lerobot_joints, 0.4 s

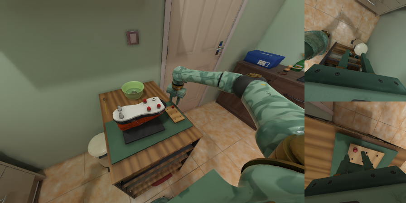R joints 85 55 -88 78 113 -95 -68, 541 -395 81, 1 0 -100, -87 -50 -1, 36. L joints 94 71 -71 104 130 -125 -4, 475 413 262, 13 5 -99, 97 18 14, 34. Torso joints 312. Base. Head -26 43. Camera 151 -37 554, 66 -33 -68, -44 -90 0
{"right_j1.pos": 84.6, "right_j2.pos": 54.9, "right_j3.pos": -88.1, "right_j4.pos": 77.7, "right_j5.pos": 112.8, "right_j6.pos": -94.6, "right_j7.pos": -68.0, "right_grip.pos": 33, "left_j1.pos": 94.0, "left_j2.pos": 71.0, "left_j3.pos": -70.9, "left_j4.pos": 103.7, "left_j5.pos": 129.5, "left_j6.pos": -125.1, "left_j7.pos": -4.2, "left_grip.pos": 31, "t1.pos": 312.4, "forward.pos": 0.0, "left.pos": 0.0, "turn_left.pos": 0.0, "pan.pos": -26.3, "tilt.pos": 42.6}

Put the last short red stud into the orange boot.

{"right_j1.pos": 83.1, "right_j2.pos": 54.2, "right_j3.pos": -88.0, "right_j4.pos": 76.5, "right_j5.pos": 111.6, "right_j6.pos": -92.9, "right_j7.pos": -69.1, "right_grip.pos": 33, "left_j1.pos": 94.0, "left_j2.pos": 71.0, "left_j3.pos": -70.9, "left_j4.pos": 103.7, "left_j5.pos": 129.5, "left_j6.pos": -125.2, "left_j7.pos": -4.2, "left_grip.pos": 31, "t1.pos": 312.4, "forward.pos": 0.1, "left.pos": 0.0, "turn_left.pos": 0.0, "pan.pos": -26.2, "tilt.pos": 42.6}
